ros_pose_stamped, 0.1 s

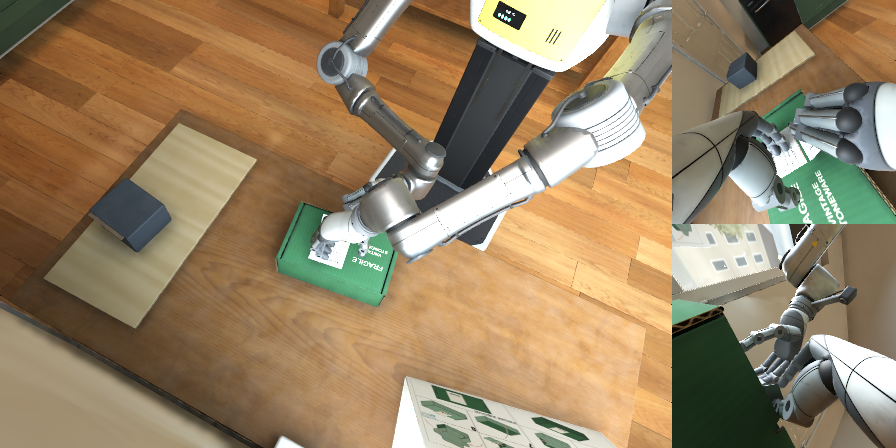R 657 -122 113, 78 -52 -35, 43 5 90, 11, tips 15 29 134, 17 65 136, 7 47 77, -11 45 67. L 700 -79 103, -2 25 -97, -33 91 24, 55, tips 13 -14 134, 25 -84 135, 6 -87 135, -11 -88 131. Base. Camera 1090 61 989, -43 -19 -88, -55 83 9
right_pose: {position: {x: 0.6571, y: -0.1224, z: 0.1132}, orientation: {x: 0.660, y: 0.487, z: 0.194, w: 0.538}}
right_gripper: {position: 0.0106}
right_thumb: {thumb_x: 0.0150, thumb_y: 0.0290, thumb_z: 0.1341}
right_index: {index_x: 0.0170, index_y: 0.0649, index_z: 0.1356}
right_middle: {middle_x: 0.0070, middle_y: 0.0466, middle_z: 0.0765}
right_ring: {ring_x: -0.0108, ring_y: 0.0449, ring_z: 0.0673}
left_pose: {position: {x: 0.7004, y: -0.0789, z: 0.1035}, orientation: {x: -0.165, y: 0.978, z: 0.124, w: 0.010}}
left_gripper: {position: 0.0555}
left_thumb: {thumb_x: 0.0126, thumb_y: -0.0142, thumb_z: 0.1339}
left_index: {index_x: 0.0248, index_y: -0.0844, index_z: 0.1354}
left_middle: {middle_x: 0.0063, middle_y: -0.0874, middle_z: 0.1353}
left_ring: {ring_x: -0.0112, ring_y: -0.0884, ring_z: 0.1312}
base: {forward: 0.0000, left: 0.0000, turn_left: 0.000}

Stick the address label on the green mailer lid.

right_pose: {position: {x: 0.6535, y: -0.1224, z: 0.1133}, orientation: {x: 0.660, y: 0.488, z: 0.193, w: 0.537}}
right_gripper: {position: 0.0000}
right_thumb: {thumb_x: 0.0160, thumb_y: 0.0345, thumb_z: 0.1331}
right_index: {index_x: 0.0172, index_y: 0.0655, index_z: 0.1357}
right_middle: {middle_x: 0.0069, middle_y: 0.0468, middle_z: 0.0781}
right_ring: {ring_x: -0.0108, ring_y: 0.0438, ring_z: 0.0701}
left_pose: {position: {x: 0.6987, y: -0.0775, z: 0.0952}, orientation: {x: -0.164, y: 0.977, z: 0.135, w: 0.010}}
left_gripper: {position: 0.0629}
left_thumb: {thumb_x: 0.0123, thumb_y: -0.0137, thumb_z: 0.1339}
left_index: {index_x: 0.0249, index_y: -0.0997, index_z: 0.1354}
left_ring: {ring_x: -0.0112, ring_y: -0.0887, ring_z: 0.1312}
